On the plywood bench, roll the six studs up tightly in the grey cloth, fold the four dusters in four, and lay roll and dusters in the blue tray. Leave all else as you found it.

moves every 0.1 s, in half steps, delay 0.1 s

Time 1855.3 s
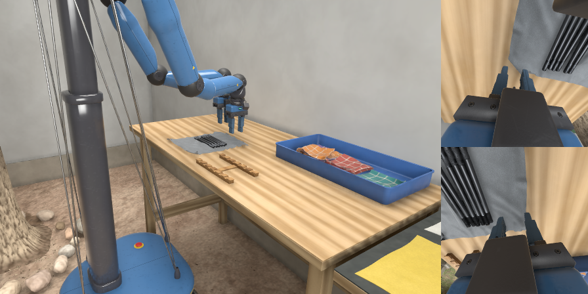C519 R522607617499600501583500556041e476542553 L507604649501600499416500446028e432542623

R462496493 L459488511
R460496493500498500504 L456490510501500502503
R460496493 L456490510
R460498493500498500500 L456490510
R462498493 L458492510
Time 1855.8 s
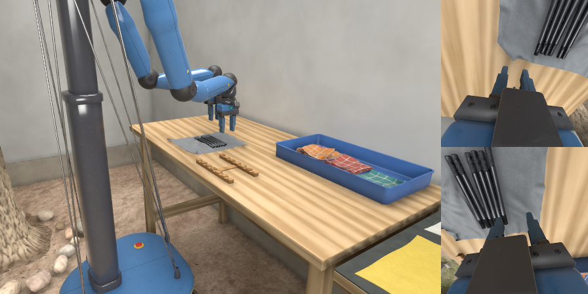C519 R511606615500600501582500557048e469546548 L495601652500600499416500446028e422547622

R465498496498498501504 L462494508
R467498495 L465496509
R470498496500498500500 L469496509
R476500495 L475496507503500501500
R484500498 L482498504
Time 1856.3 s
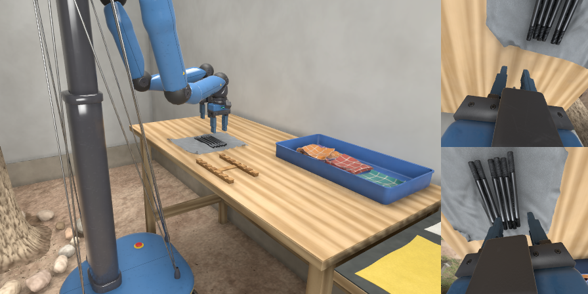C519 R502606614500600500581500558052e464548544 L486599654500600499416500446031e414549620

R493500499 L492500501
hold
hold
hold
R495502504500500500503
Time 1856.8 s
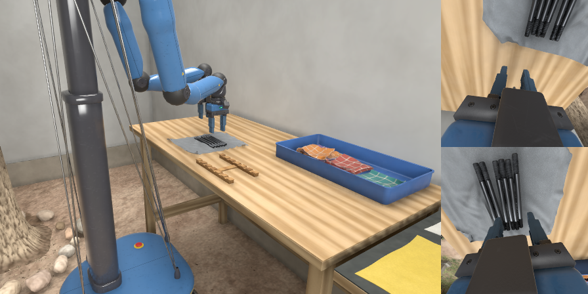C519 R500606614500600500581500559052e463548543 L484599655500600500416500446031e412550620

R491506510499502498505
R489508514499504498500
R488510516500504500508
R488512518501504502500
R488514518500504500500
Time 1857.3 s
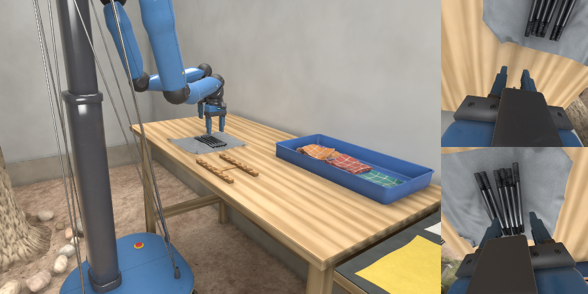C519 R498608617500600500582500557060e463548545 L484599655500600500416500446031e412550620

R488516516500504500500
R489516514
R491514510500502500500
R494512507500502500503
R497512503
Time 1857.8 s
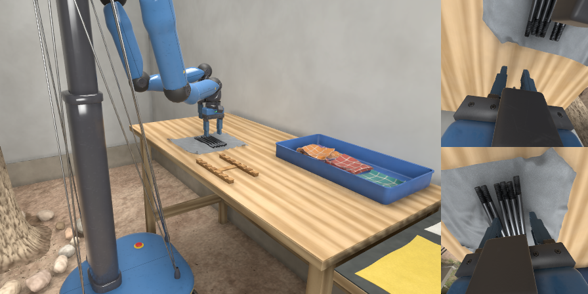C519 R495612621500600500584500554060e464547548 L484599655500600500416500446031e412550620

R498512501
R500514500
R500514500
R500512500
R499512498
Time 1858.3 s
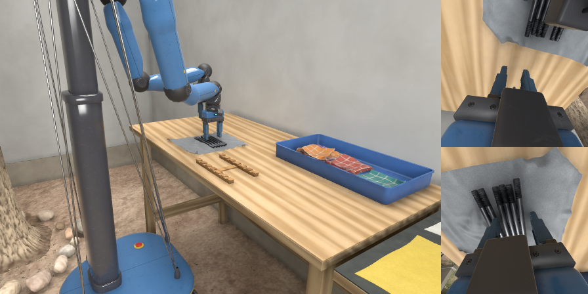C519 R495616621500600500584500554063e464546549 L484599655500600500416500446031e412550620

R500510500
R499512498
hold
hold
R502512499501500497496
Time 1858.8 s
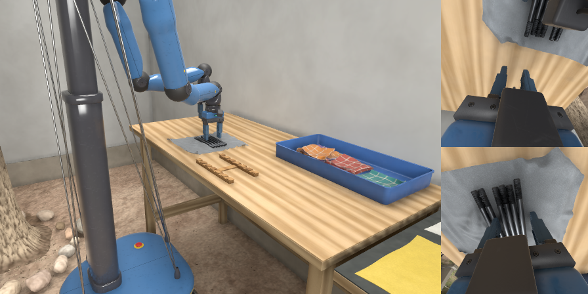C519 R495616621499600500584501554063e464546549 L483599655500600500416500446031e412549620

R503512501501500497492
R504512500
R504512500501502497489
R504512500
R505510502503500497496
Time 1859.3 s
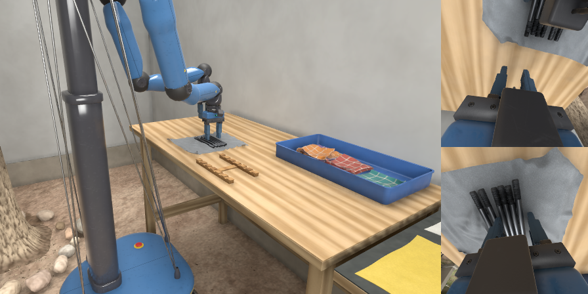C519 R495617622499600499584502554053e465546550 L483599655500600500416500446031e412550620

hold
R507510501501500497496
R507510501
R507510501
hold
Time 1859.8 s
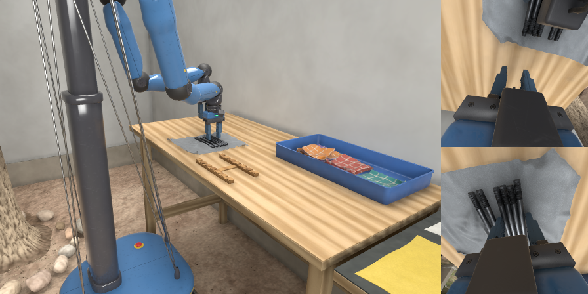C519 R496617622499600500584501554046e465546551 L483599655500600500416500446031e412550620

hold
hold
R504506498501500497503 L501504497497500499497
R504502498501500497504 L500506496497500499493
R504496500 L499508494497500499500
R503490501 L498510490497500497488
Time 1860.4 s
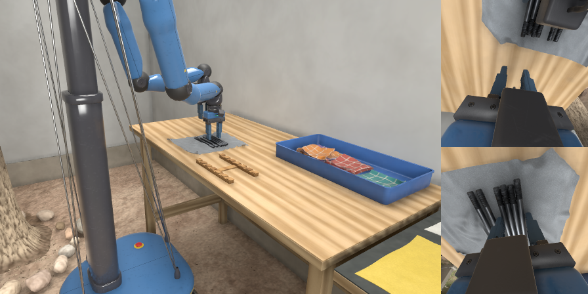C519 R496617622499600500584501554046e465546550 L483600654500600499416500446031e412550619

R500486500 L497512488497500497500
R499486498 L494512487497500497495
R499486498 L496514486494500496500
R500486500 L497516488494500496495
R501490502 L497516488497500497500
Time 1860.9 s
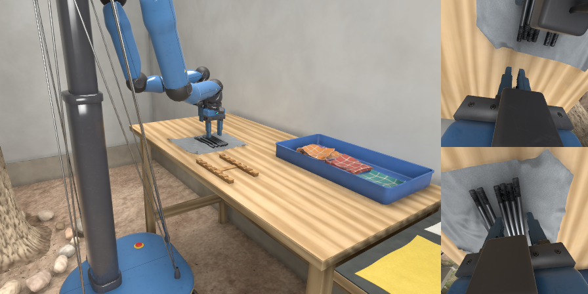C519 R497613622500600500584500554050e465546550 L483603651503600495416500446014e409550618

R500494500 L498516486497500497500
R497496497 L498516486497500497500
R492498492501500502496 L497516488497500497491
R488500488501498502500 L500516489497500497500
R486502482501498502492 L500516489
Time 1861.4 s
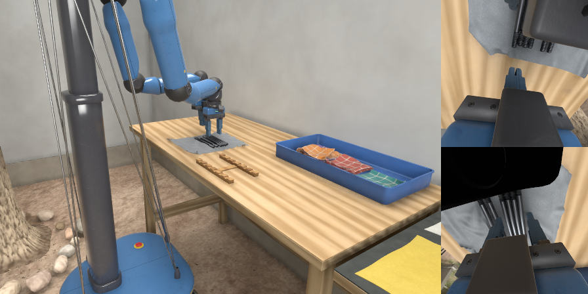C519 R496612622500600500584500554050e464546549 L482608648506599492416501446000e407551617

R482502479503498501500 L500516491497500499500
R481502476503498501488 L501516493
R478504475501496502500 L500514496
R479504477501496502496 L500514496
R480502480 L502516495
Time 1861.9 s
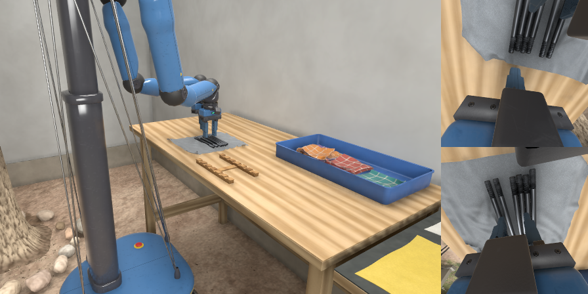C519 R491612616498600502583500556038e461549541 L482612645507599490416500446000e406551617

R483500481502498499500 L502516495
R487500486 L503514497
R493502490 L501512497
L501510497
R499500498 L501508497
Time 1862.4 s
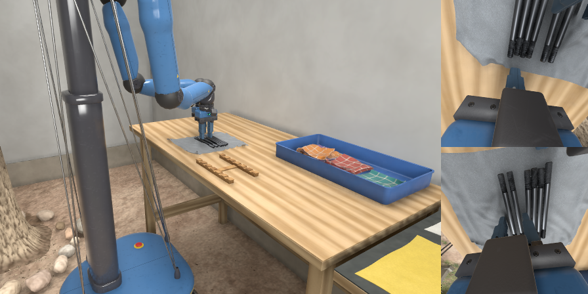C519 R487613611499600503582499557034e458550536 L483616644507599490416500446000e407551617

L502504499
hold
hold
R500504500 L501500497
R500508500 L504500494
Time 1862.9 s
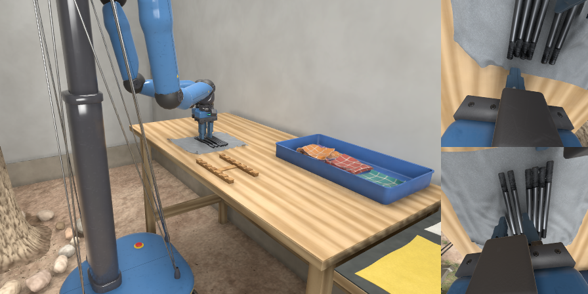C519 R487613611499600503582500557034e458550536 L483618644507599490416500446000e407551617

R500510500 L506500493
R500510500 L508500492
R500510500 L507500490
R500512500 L507498490
R498510501 L508498492
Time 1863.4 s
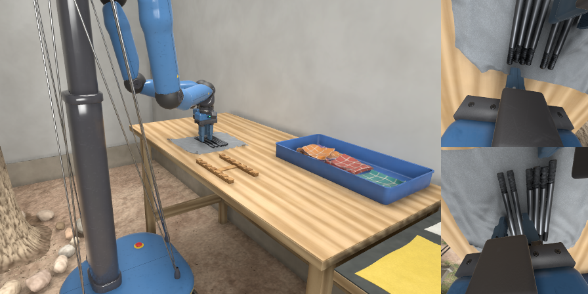C519 R487616611498600503582500557034e458550536 L485618642507599490416500446000e408551617

R497508499 L507500495
R499508498 L505500496
hold
R500502500 L500498500
R500500500501500502496 L497496503
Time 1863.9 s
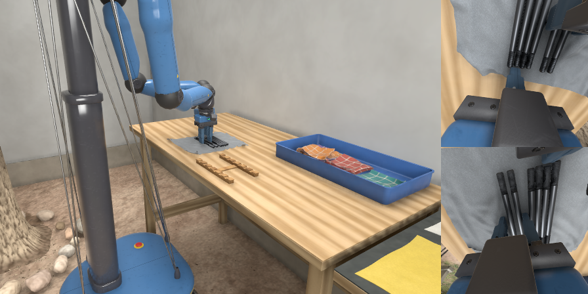C519 R487618611499600503582500557034e458550536 L486618641507599490416500446000e409551617

L494492507
R500500500500500500493 L493490510500500500510
L494488511500500500506
R500498500500500500496 L495484513501500502509
L494480516503500503500
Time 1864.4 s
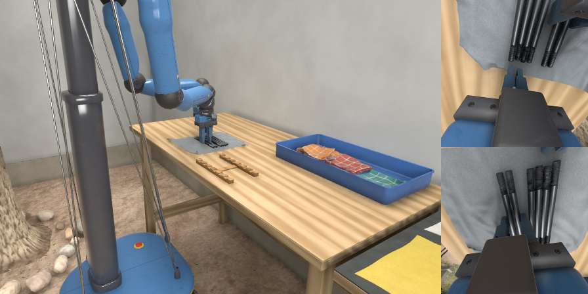C519 R487618611498600503582500557024e458550536 L485615643507599490416500446010e408551617

R500498500500500500491 L495478518505500502504
L495474519505500502500
L495472519503500503508
L495474519504500505500
L497476519506500504504
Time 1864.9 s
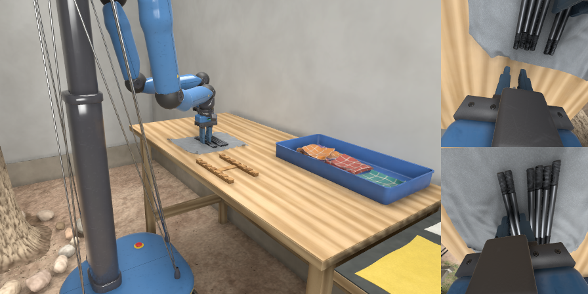C519 R487618611498600503582500557023e458550536 L483608648504600494416500446020e408551617

L497478514
L497484512503500503500
L496492506
L500496500
hold
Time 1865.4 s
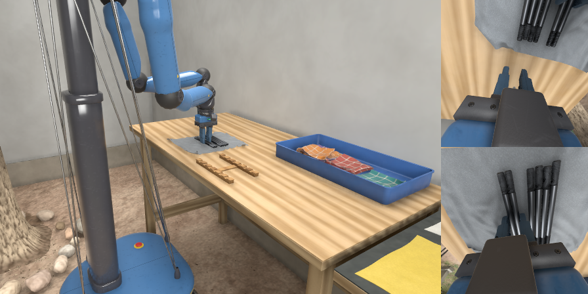C519 R487618611498600503582500557023e458550536 L483604651502600497416500446024e410550618

hold
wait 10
R500494500
R500490500
R500486500
R500484500
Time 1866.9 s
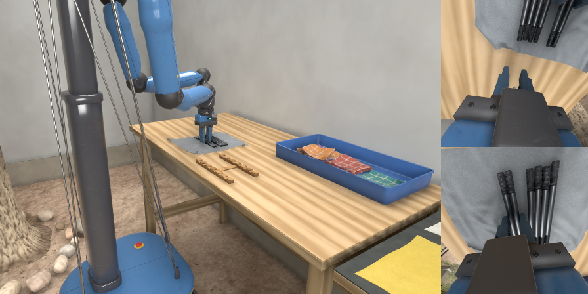C519 R487617611498600503582500557023e458550536 L483604651502600497416500446024e410550618

R500484500
R500486500
R503488503
R510488507
R516490511
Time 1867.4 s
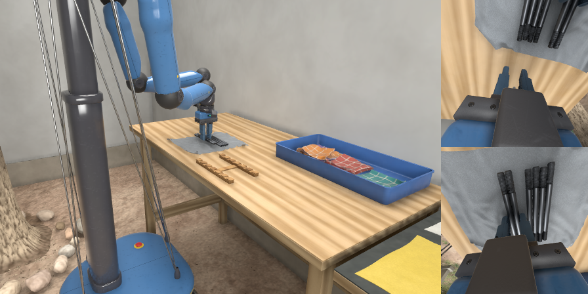C519 R487614611498600503582500557023e458550536 L483604651502600497416500446024e410550618

R521492513
R522492515
R521494513
R518496512
R518496512
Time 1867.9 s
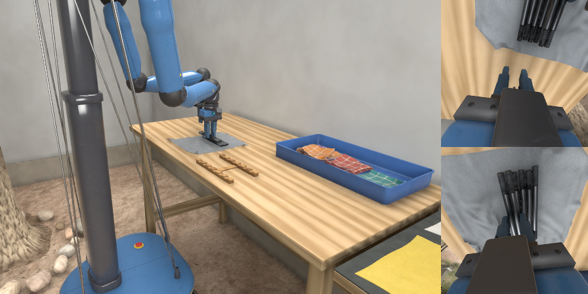C519 R493612615498600503582500557023e461549541 L483604651502600497416500446024e410550618

R518498512500502500500
R518500512500504500500
R515502509500504500500
R515500509500504500500
R511500506500504500500
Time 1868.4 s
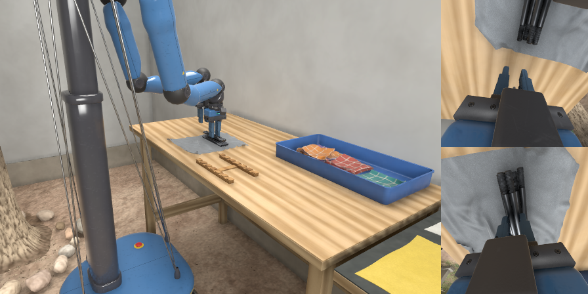C519 R498613618498600503583500556023e464548545 L483604651502600497416500446024e410550618

R509500505
R503498503
hold
hold
hold
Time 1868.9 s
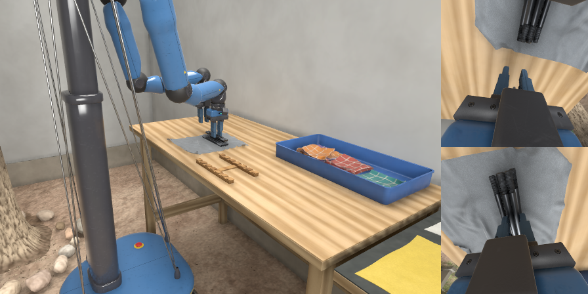C519 R500613619498600503584500554023e465547547 L483604651502600497416500446024e410550618

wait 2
R500500500
hold
R500500500
R500502500500502500500
R500504500
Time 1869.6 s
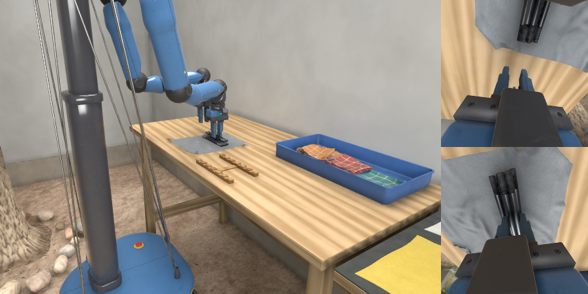C519 R500614619498600503584500554023e465547547 L483604651502600497416500446024e410550618

R500504500
R497502499
R497502499
R499502498
R500500500
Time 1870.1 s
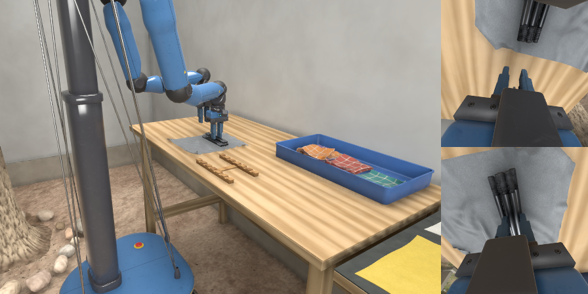C519 R499615619498600503585501553023e465547547 L483604651502600497416500446024e410550618

R500500500
hold
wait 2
R500498500500500500509
hold
R500498500500500500510
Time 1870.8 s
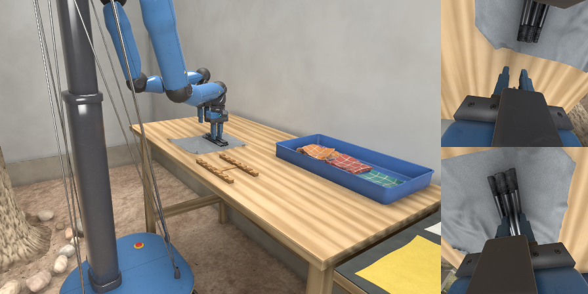C519 R500616619498600503585501553023e465547547 L483604651502600497416500446024e410550618

R500498500500500500503
hold
hold
hold
R500500500500500500503
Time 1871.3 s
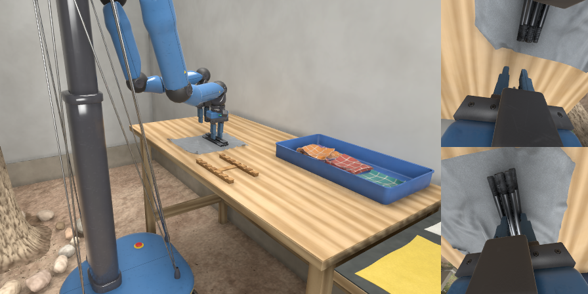C519 R500615619498600503585501553026e465547547 L483604651502600497416500446024e410550618

R500500500500500500507
hold
R503498501500500500509
R503498503
R503500501
R503500501
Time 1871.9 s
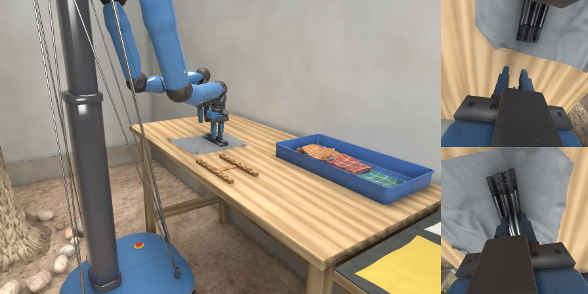C519 R500615620497600503585501553026e465547547 L483604651502600497416500446024e410550618

hold
hold
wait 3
R499502498
hold
R500504500
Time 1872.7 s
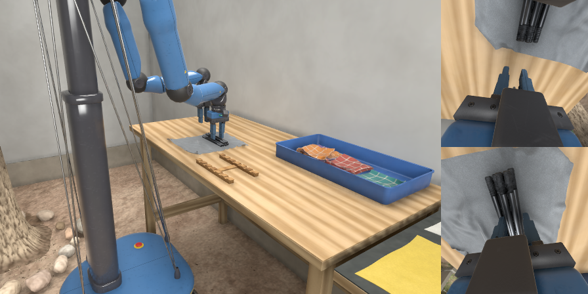C519 R500616620498600503585501553035e466547548 L483604651502600497416500446024e410550618

hold
R500502500
R500502500
hold
hold
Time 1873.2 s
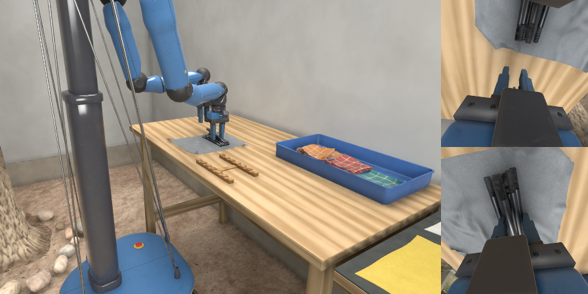C519 R500616620498600503585501553035e466546548 L483604651502600497416500446024e410550618

R500502500
R500502500500500500504
R497502497
R494502496500500500508
R494504496
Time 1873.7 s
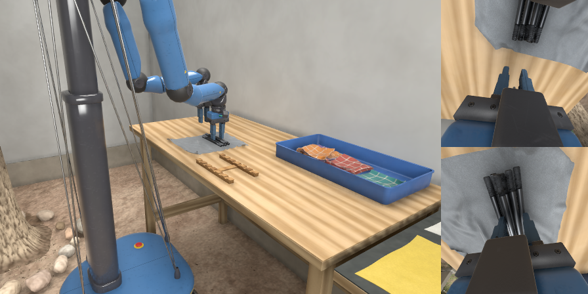C519 R500616620498600503585500553035e466547548 L483604651502600497416500446024e410550618

R495504498500500500512
R495502498
R497502497500500500504
R497504497
R495504498500500500504
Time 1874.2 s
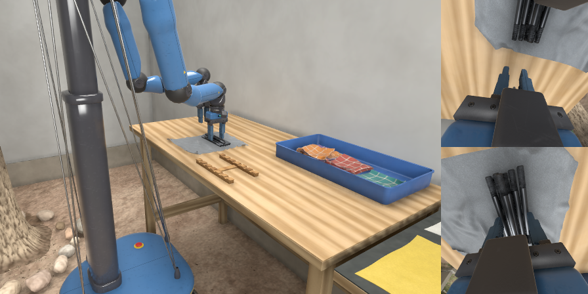C519 R499616619498600503585500553051e465547547 L483604651502600497416500446024e410550618

R494504496
R496502495501500502504
R497502497
R497502497500500500504
R494504496
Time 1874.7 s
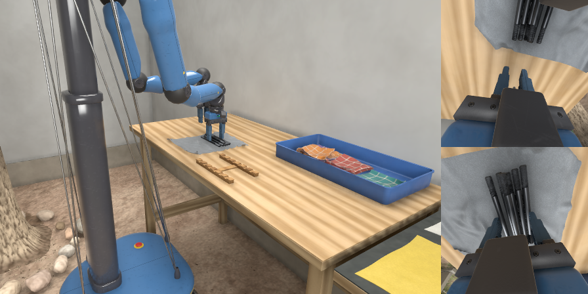C519 R498616618498600503585500553063e464547546 L483604651502600497416500446024e410550618

R494502496500500500504
hold
R497502497
hold
hold
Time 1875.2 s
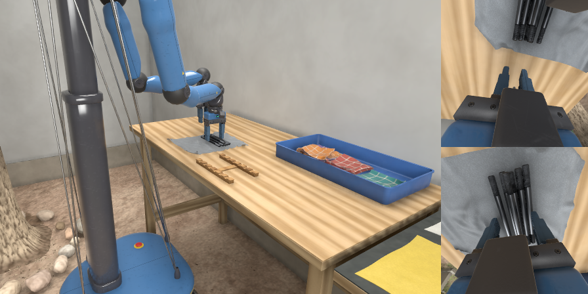C519 R497616618499600503585499553067e463548544 L483604651502600497416500446024e410550618

hold
R499498498
R499494498
R500492500
R501492502501500502497
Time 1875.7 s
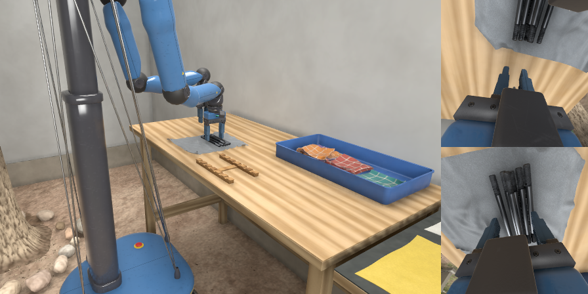C519 R497615617499600503585500553067e463548544 L483604651502600497416500446024e410550618

R503494503
R506496504500500500500
R510498507499500498493
R512500508500500500490
R510500507
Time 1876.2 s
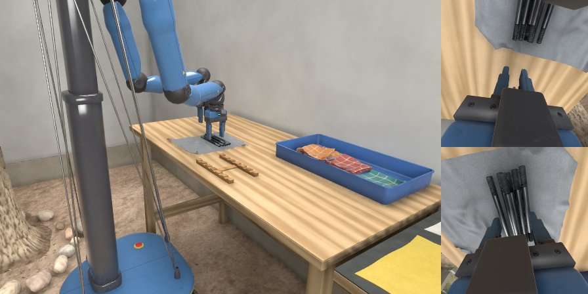C519 R499614619498600503585500553057e464547545 L483604651502600497416500446024e410550618

R507500506
R503502503
hold
R500504500
R500506500
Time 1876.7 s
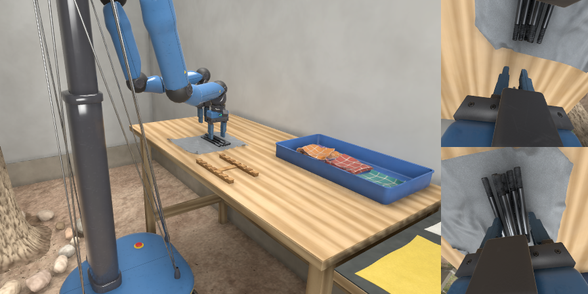C519 R500615620498600503585500553057e465547547 L483604651502600497416500446024e410550618

R500506500
R500506500
hold
R500502500
R501500502
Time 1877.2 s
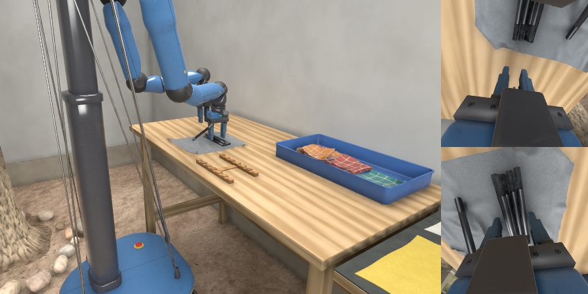C519 R500616620497600503585500553057e465547547 L483604651502600497416500446024e410550618

hold
hold
hold
hold
hold
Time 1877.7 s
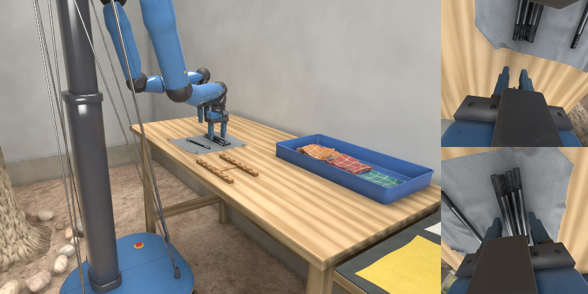C519 R500616620498600503585500553057e465547547 L483604651502600497416500446024e410550618

hold
R500492500
R499486498
R497482499
R497480499 L500500500
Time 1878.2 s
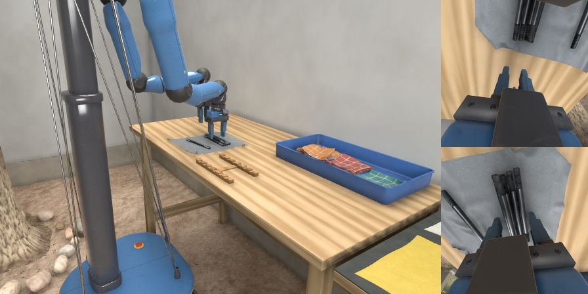C519 R500614620498600503585500553057e465547547 L483604651502600497416500446024e410550618

R497482497 L500502500
R497486497
R493494494500498500500 L500502500
R490498491500498500494 L499502498500500500503
R483500486500496500500 L502502495
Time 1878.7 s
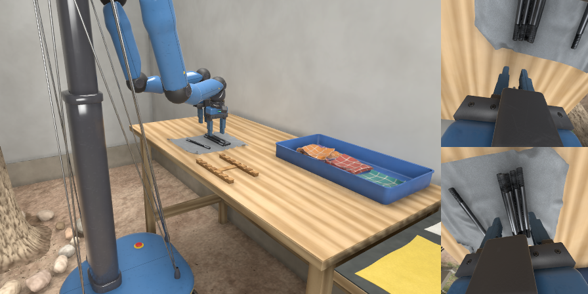C519 R499610619498600503584500554057e464547546 L483605651502600497416500446024e410550618

R478500479502494499489 L504504489500500500509
R474500474502492499500 L508506483
R471502469500490500491 L509506476499500498509
R468502468501490502500 L511506471
R467502471501490502494 L514508468497500499509
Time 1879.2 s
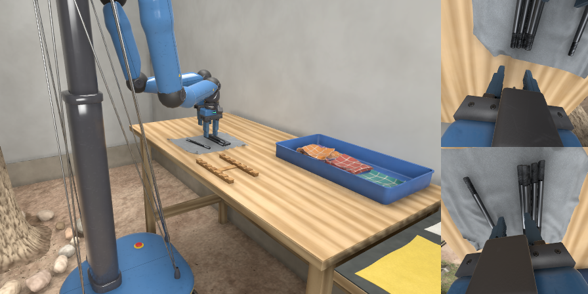C519 R492611612498600504580499560040e460550538 L485606647502600497416500446041e410550618

R469502470500490500500 L516510467
R472502471500490500496 L515512469497502497506
R473502473500492500500 L513512470
R475502478500494500500 L510510474497500499503
R482502484500494500500 L509510481
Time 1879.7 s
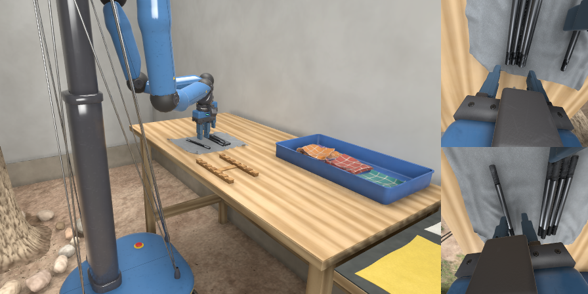C519 R484611604497600504575499567030e455552529 L489610638504600495416500446059e411550616

R489502490 L506510489
R493504494 L502510495
R497506497 L501512497
R497510499 L500514500
R497512499 L500514500
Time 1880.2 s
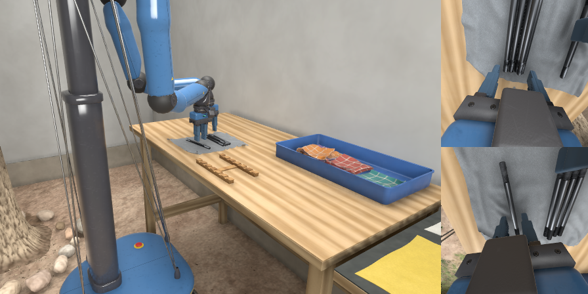C519 R481612602497600504573499568030e454552525 L490613636504600494416500446059e411550616

R497514499 L500514500
R497516499 L500514500
R499516498 L500514500
R499514498 L500512500
R499512498 L500508500
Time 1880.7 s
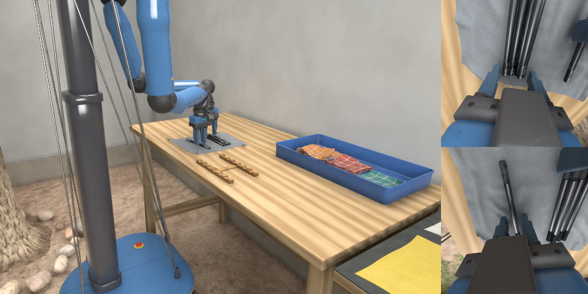C519 R481617602497600504573499568030e453552525 L490617636504600494416500446059e412550616

R500508500 L500506500
R500504500
R500500500500500500497
hold
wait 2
R500500500500500500496
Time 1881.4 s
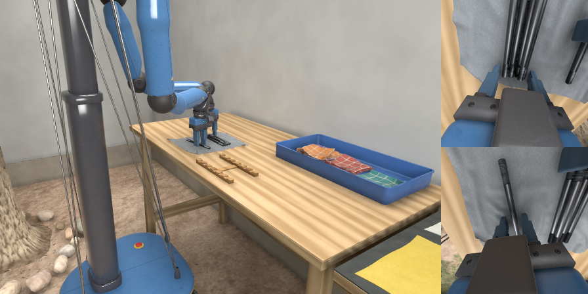C519 R481618602497600504573499568029e453552525 L490618636504600494416500446059e412550616

hold
R500500500500500500503
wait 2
R498500501500500500497 L498500501500500500496
hold
L500500500
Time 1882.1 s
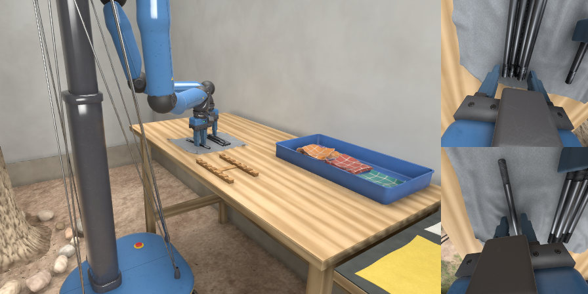C519 R481618602497600504573499568028e454552525 L490618636504600494416500446059e412550616

hold
hold
hold
R499498498500500500494 L500500500500500500497
hold
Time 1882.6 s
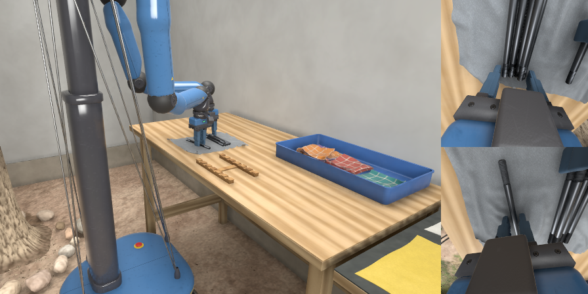C519 R481618602497600504573499568022e454552525 L490618636504600494416500446055e412550616

R500500500
hold
R500500500500500500496 L500498500500500500496
hold
hold
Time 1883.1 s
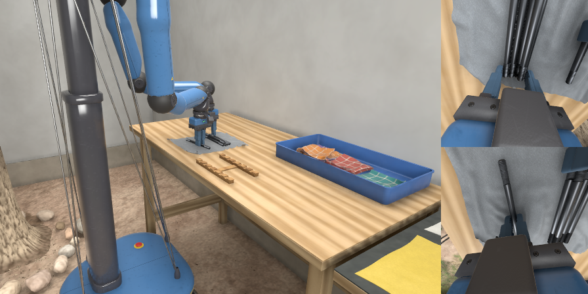C519 R481618602497600504573499568012e453552525 L490618636504600494416500446048e412550616

L499500498
R500500500500500500494
R500500500500500500494
R500500500500500500494
hold
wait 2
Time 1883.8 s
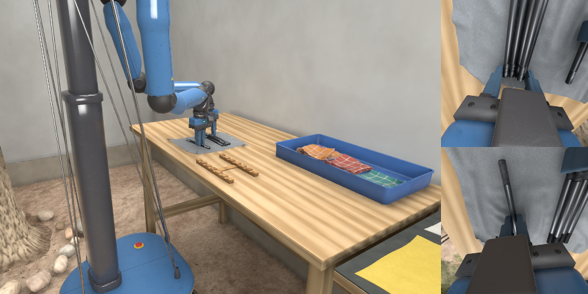C519 R481618602497600504573499568011e453552525 L490618636504600494416500446048e412550616

hold
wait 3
R500494500
R502488499
R503482501
R503478503
